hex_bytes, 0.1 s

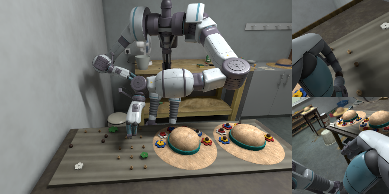R -85 339 1051, 58 62 53, 65 4 -76, 119, tips 21 -14 152, 30 130 154, 6 130 155. L -79 477 596, -14 99 -5, -3 4 100, 3, tips 24 -41 133, 27 -72 135, 9 -56 79. Base. Camera 541, 0 41 91, 100 1 0

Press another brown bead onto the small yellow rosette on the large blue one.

8008008008008008000008008008008008008008008008006E47D67D8800800800FFF80080B80D7FE7F380C800800800800800800
